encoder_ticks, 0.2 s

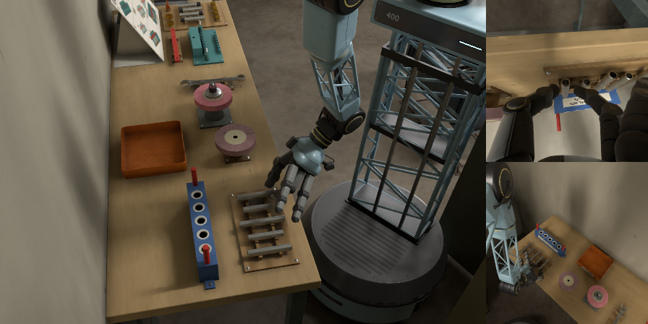R joints 1 73 -4 134 13 -67 -60, 548 -117 900, 61 -29 -73, 59 79 18, 26, tips 0 -26 176, 30 122 159, 0 23 178, -30 123 159. Torso joints 791. Camera 1247 427 1884, -51 -48 -71, -68 73 -1
2060,2883,2000,3570,2201,1280,1366,26,0,-26,176,30,122,159,0,23,178,-30,123,159,791

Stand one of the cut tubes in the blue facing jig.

2066,2887,2000,3567,2191,1283,1370,26,0,-27,176,30,126,156,0,23,178,-30,126,156,790
